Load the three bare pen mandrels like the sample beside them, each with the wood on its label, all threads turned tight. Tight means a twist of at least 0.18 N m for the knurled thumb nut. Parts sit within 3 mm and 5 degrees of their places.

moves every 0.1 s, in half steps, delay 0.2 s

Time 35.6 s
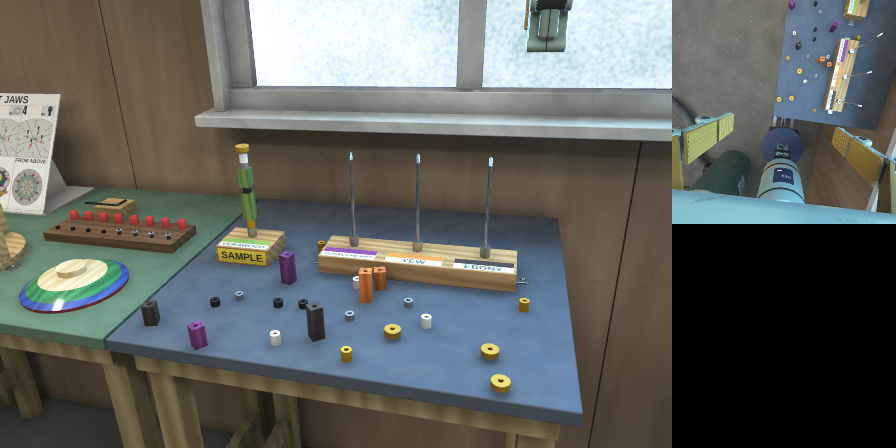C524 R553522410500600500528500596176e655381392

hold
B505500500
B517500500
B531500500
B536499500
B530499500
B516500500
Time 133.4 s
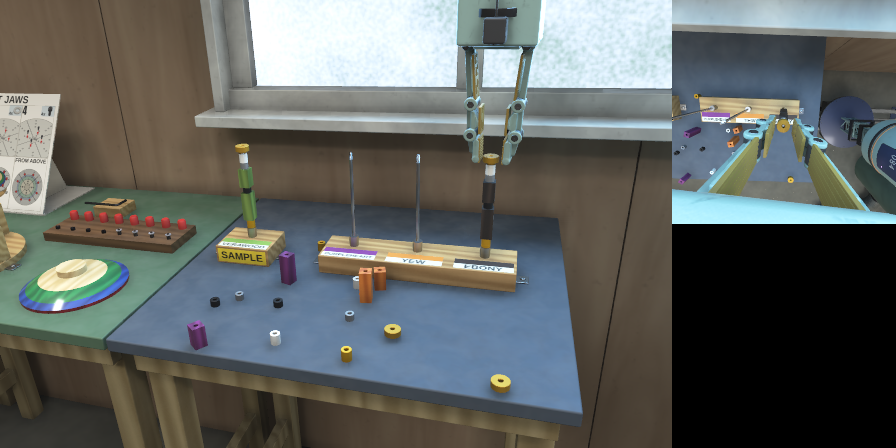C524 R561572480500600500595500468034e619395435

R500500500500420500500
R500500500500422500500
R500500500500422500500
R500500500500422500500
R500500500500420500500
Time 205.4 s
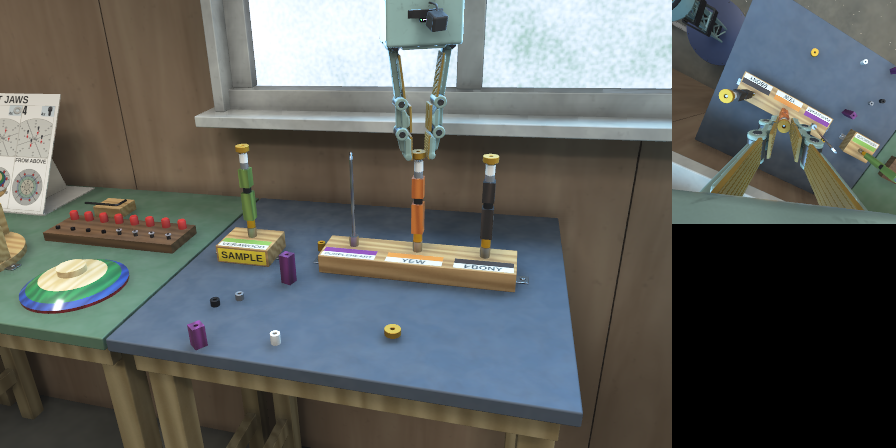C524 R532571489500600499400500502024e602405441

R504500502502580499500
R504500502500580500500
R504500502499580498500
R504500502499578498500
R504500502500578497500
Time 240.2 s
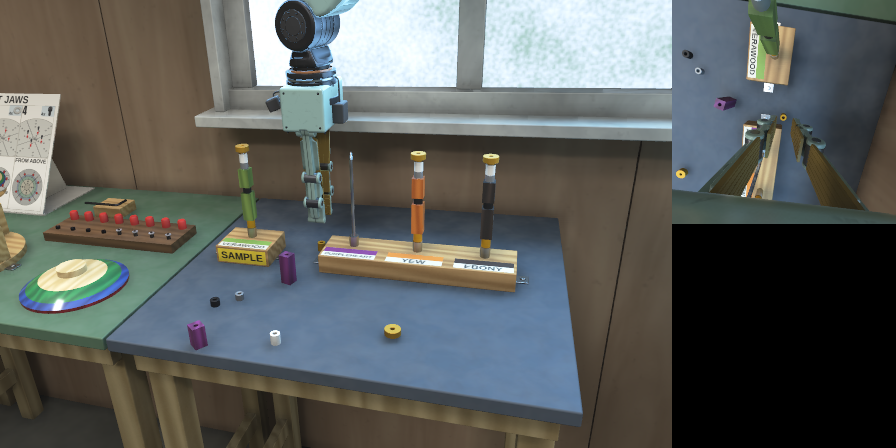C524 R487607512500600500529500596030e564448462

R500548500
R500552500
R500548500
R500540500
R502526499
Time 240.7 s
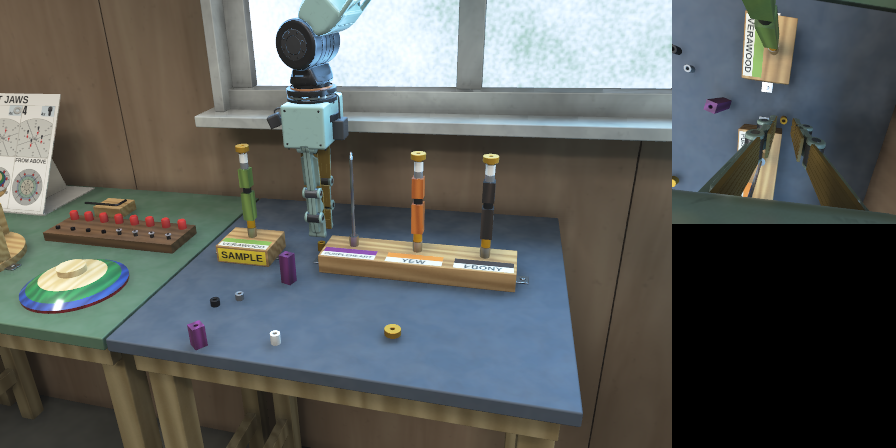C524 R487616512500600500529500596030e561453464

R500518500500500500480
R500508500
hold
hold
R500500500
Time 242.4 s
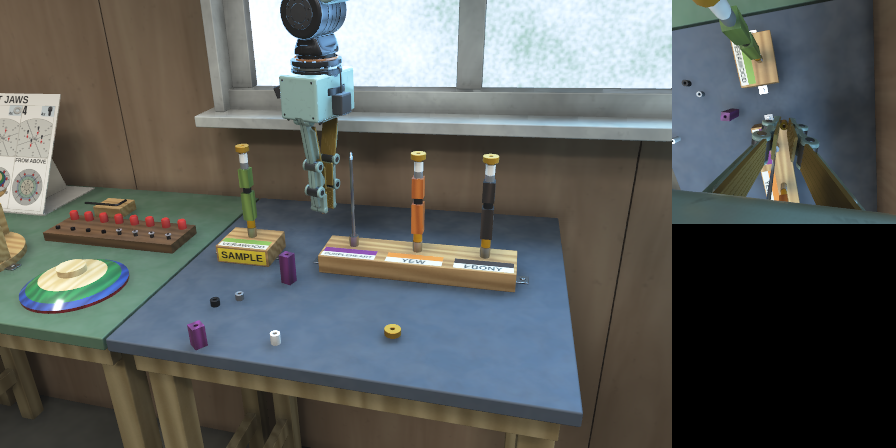C524 R489600510499600501562500578014e568441459

R511412491499574498500
R512412490497574500500
R514414489496574498500
R522426482497566497500
R530446473499554498500
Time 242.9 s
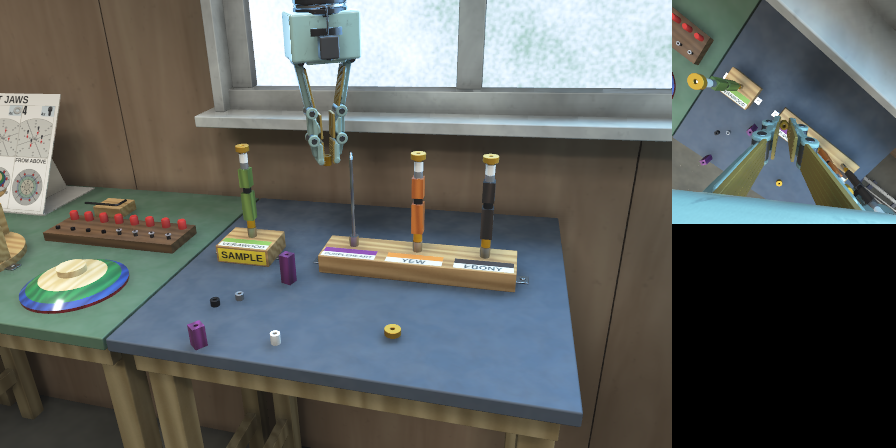C524 R493575507499600501599501517014e578427453

R536480468499538498500
R536506468499522498500
R525520477497510497500
R519514485
R508508494
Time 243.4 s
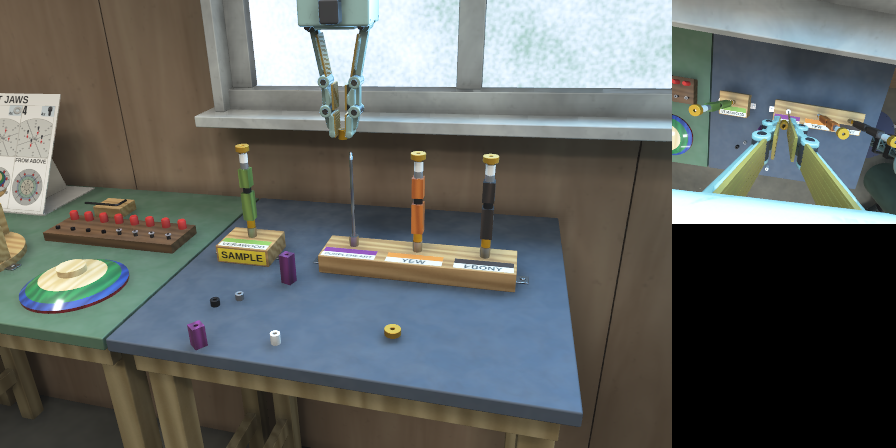C524 R501564500499600501596501472014e587417446

R503504497
hold
hold
R500502500
R500506500
R500510500
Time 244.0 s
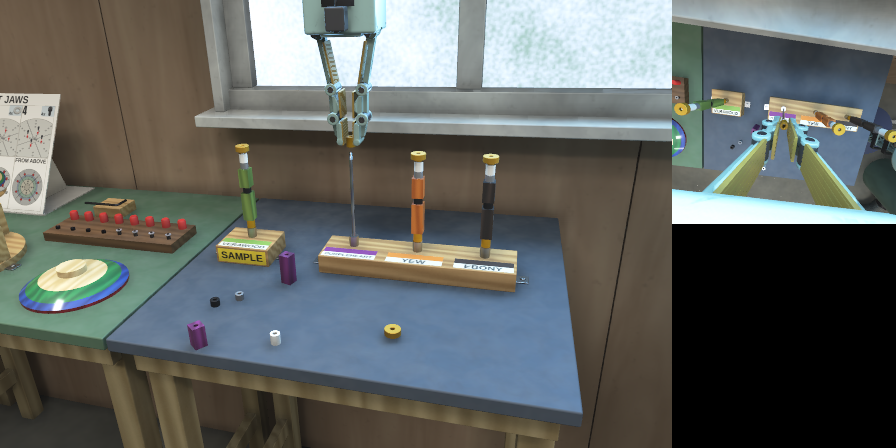C524 R503566497500600500596500471014e587417446

R500512500
R500510500
R500508500
R500506500
R500508500
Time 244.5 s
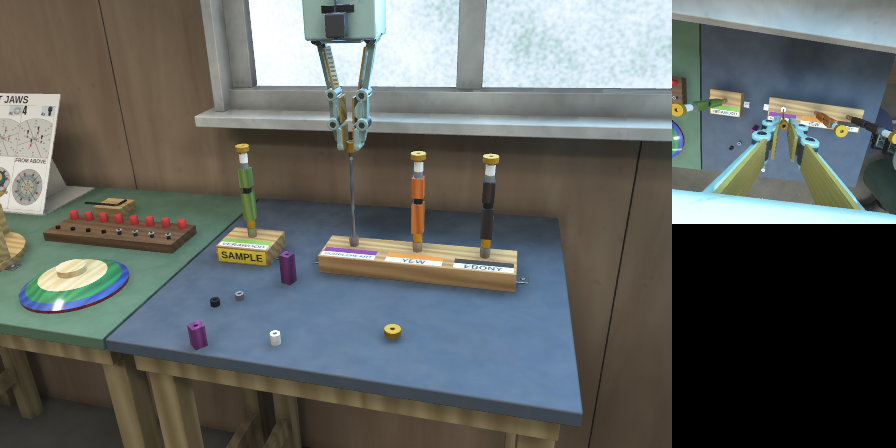C524 R503569497500600500596500471014e586418447

R500508500
hold
hold
R500502500
R500518500
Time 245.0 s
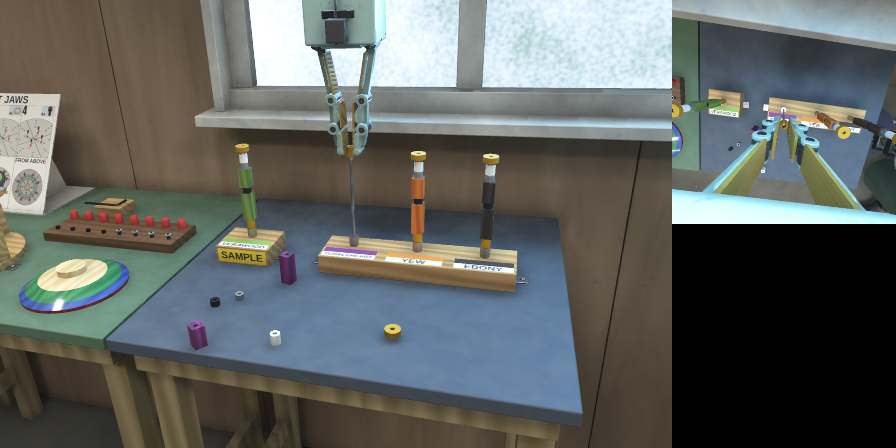C524 R503571497500600500596500471014e585418447

R500538500
R500562500
R501578502
R501584502
R502584499
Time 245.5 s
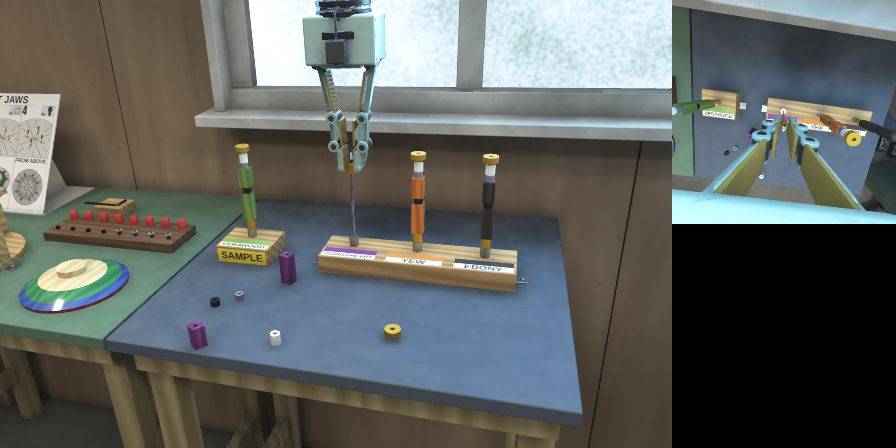C524 R503581497501600499596499471014e582422449

R503582500
R502576499
R500564500
R501550502
R503532500
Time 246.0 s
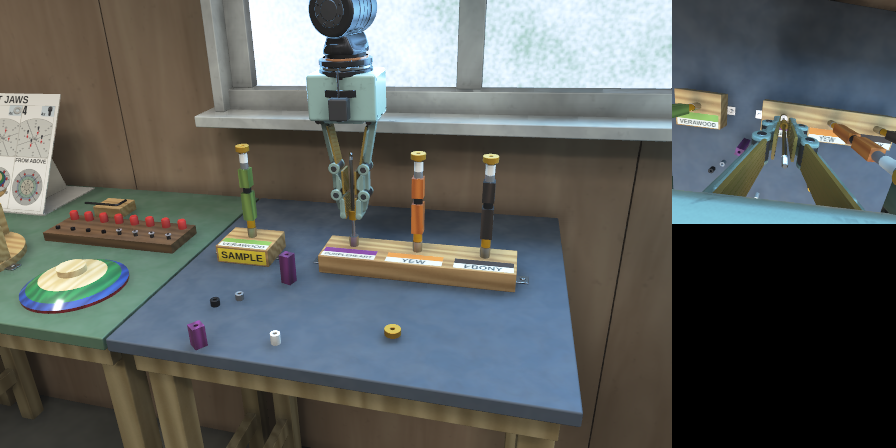C524 R503603497501600499596499471014e573433454

R502520499501500502515
R502508499
hold
hold
hold
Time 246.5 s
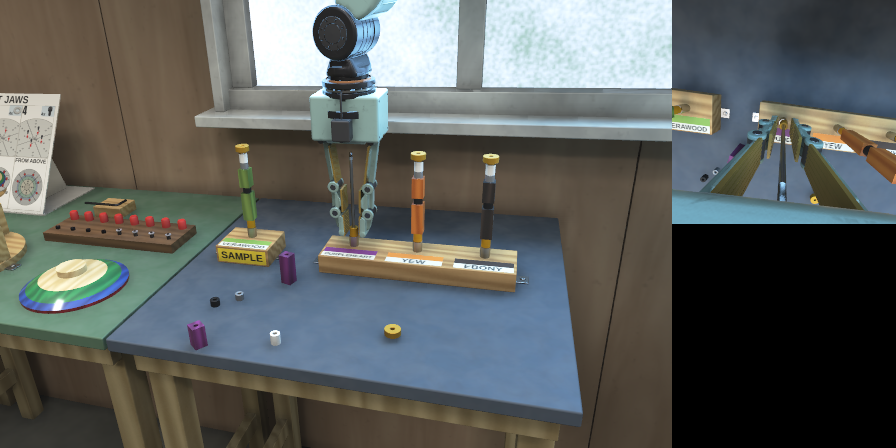C524 R503610497500600500596500471030e570437456

R498500501
hold
hold
hold
R493498479
R484494459500500500504
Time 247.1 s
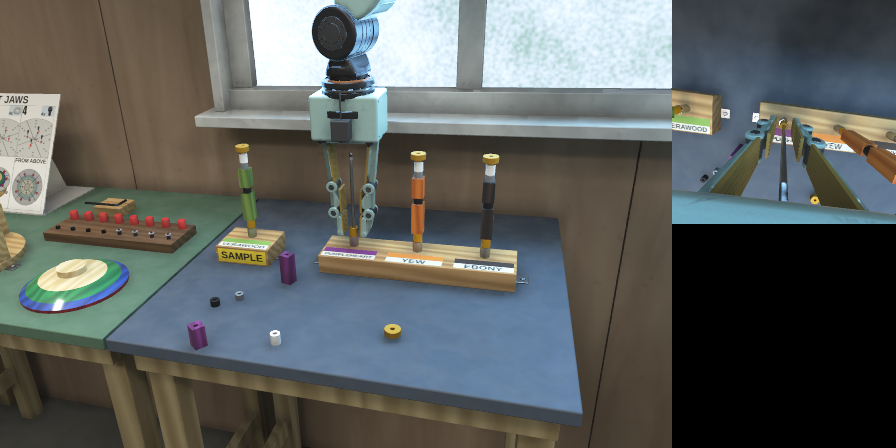C524 R503610497500600500596500471030e570437456

R462488441500502500500
R441486438500506500500
R418488454500518500500
R407488476500530500500
R413490486500530500500
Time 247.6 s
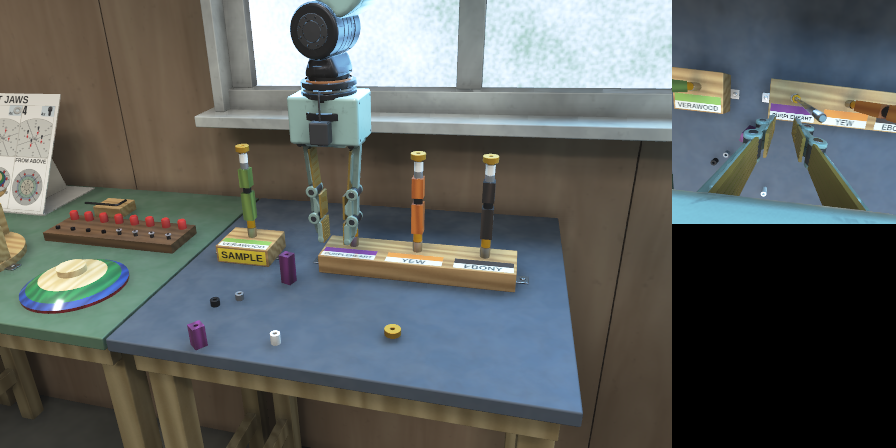C524 R493607485500600500594500467034e566436449

R430492488498526501500
R451494494500518503500
R470498499500512503500
R486498499
hold
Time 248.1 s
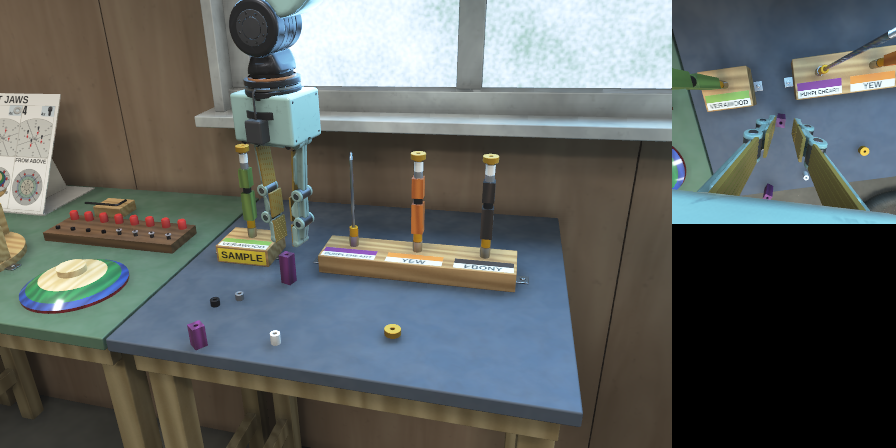C524 R474604481502600500584499446034e557445444

hold
R501518502500502503500
R500534500
R500544500
R500542500
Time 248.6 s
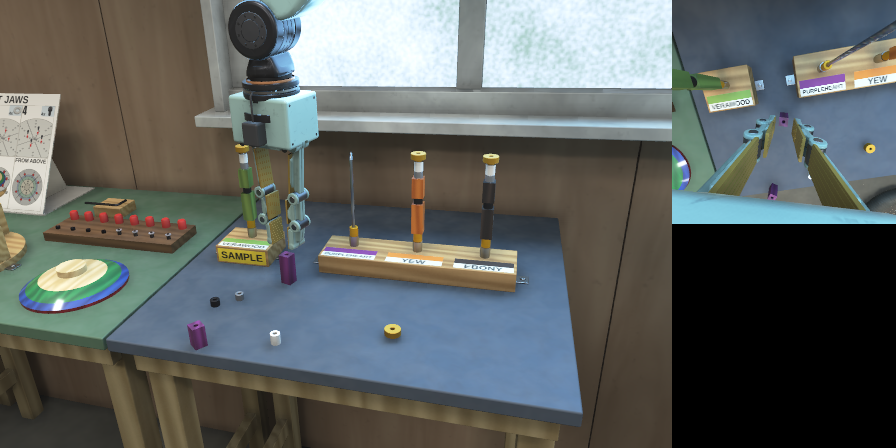C524 R473607481500600500583500444034e556446444

R500532500
R500520500500500500480
R500510500
R500506500
hold
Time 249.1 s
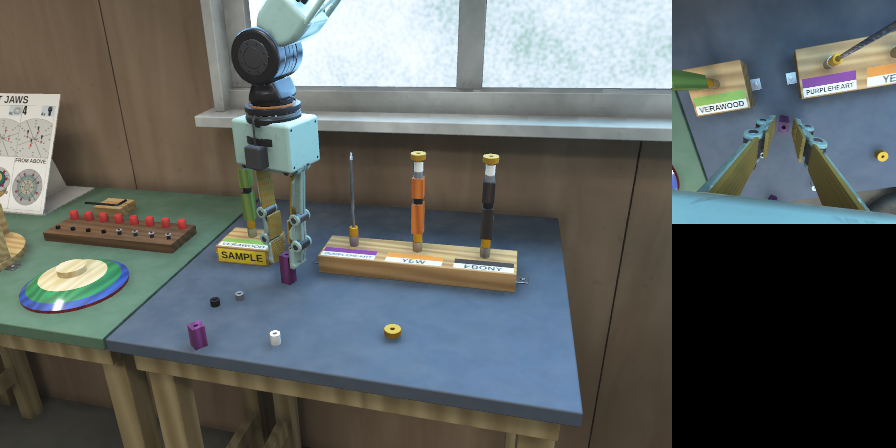C524 R473615481500600500583500444032e553451446

hold
hold
R500500500500500500492
hold
hold
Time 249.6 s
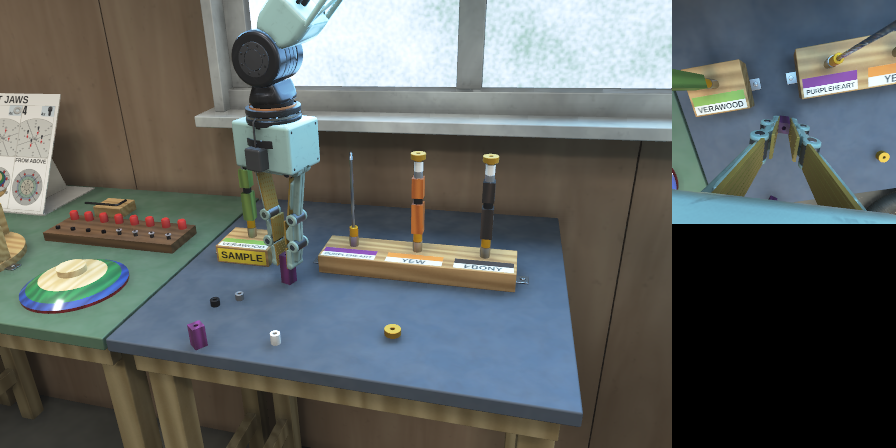C524 R473616481500600500583500444019e552452446

R501478502
R505454503
R516428507500498500500
R527412514500492500500
R534402519499488498500
R535402520497484497500
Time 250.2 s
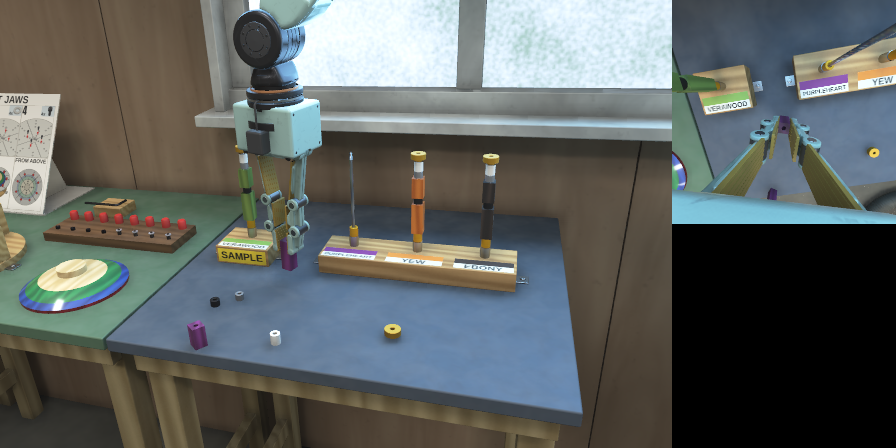C524 R474607482499600501583501444019e557445445

R537404519499482496500
R538400521499482496500
R539400522500482497500
R539404522499482496500
R542410522499484496500
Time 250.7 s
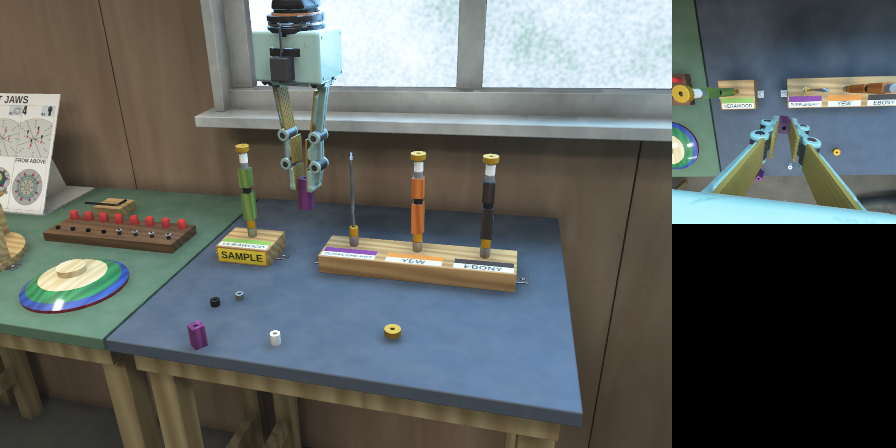C524 R484579487499600501590502457019e572428443

R547424529499488496500
R554454531499492498500
R554484531499494498500
R540504524
R527506514
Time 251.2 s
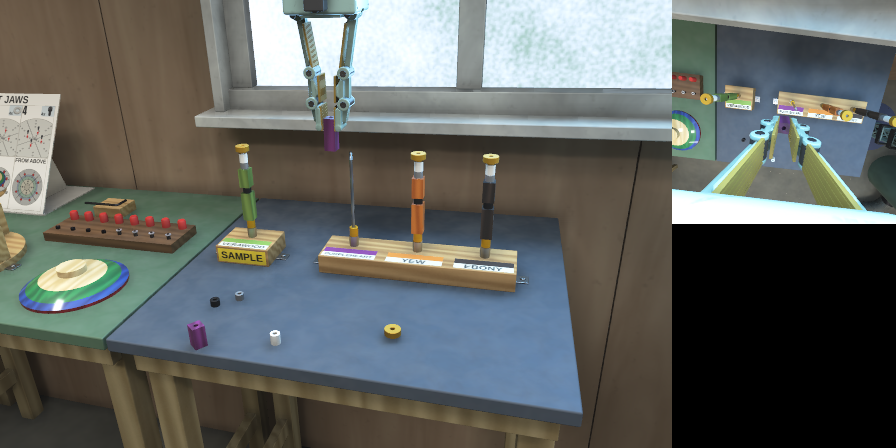C524 R497558494499600500595501470019e587415442

R512504505
hold
hold
hold
R500510500
